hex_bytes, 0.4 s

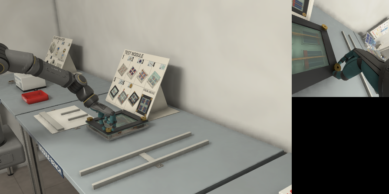R -189 515 1245, 0 100 0, 95 0 -31, 14, tips 12 21 104, 13 58 106, 6 38 52. Base. Camera 565, -2 30 95, 100 8 0

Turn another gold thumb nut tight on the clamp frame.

800800800800800800AC280879F7F98028747F47FA7F685D800800800
